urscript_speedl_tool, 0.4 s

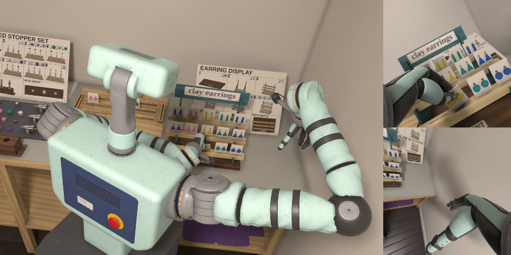R 368 667 731, -23 96 -13, 83 26 50, 81, tips 13 -10 103, 18 89 104, 3 90 105. L 165 976 1032, 38 79 49, 2 52 -85, 0, tips 13 -34 104, 18 -43 105, 3 -44 105. Base. Camera 1089, 7 65 76, 99 -11 0

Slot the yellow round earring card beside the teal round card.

speedl(in_tool([0.000, 0.000, 0.000, 0.00, 0.00, 0.00]), a=5) # right
rq_move(0) # right
set_thumb([0.000, 0.000, 0.000]) # right
set_index([0.000, 0.000, 0.000]) # right
set_middle([0.000, 0.000, 0.000]) # right
speedl(in_tool([-0.007, -0.038, 0.014, -0.64, -0.05, -0.24]), a=5) # left
rq_move(255) # left
set_thumb([-0.002, -0.001, -0.002]) # left
set_index([-0.001, -0.004, 0.002]) # left
set_middle([0.000, 0.000, 0.000]) # left
set_base([0.000, 0.000, 0.000])
